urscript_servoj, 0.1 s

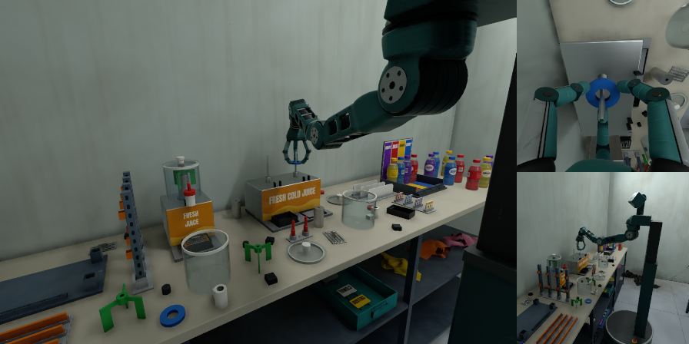R joints 15 64 53 -11 -78 -165, 693 -188 231, 0 0 -100, -85 53 0, 49, tips 0 -31 152, 29 17 152, -29 17 152. Torso joints 634. Base. Camera -185 466 452, 86 -45 -24, -47 -88 -4
servoj([0.2651, 1.1256, 0.9184, -0.1914, -1.3691, -2.8750])
rq_move(171)
set_thumb([0.000, -0.031, 0.152])
set_index([0.029, 0.017, 0.152])
set_middle([-0.029, 0.017, 0.152])
set_torso([0.634])
set_base([0.000, 0.000, 0.0000])

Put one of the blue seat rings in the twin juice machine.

servoj([0.2648, 1.0816, 0.9087, -0.1946, -1.3113, -2.8632])
rq_move(196)
set_thumb([0.000, -0.026, 0.151])
set_index([0.024, 0.011, 0.150])
set_middle([-0.024, 0.013, 0.150])
set_base([0.000, 0.000, 0.0001])
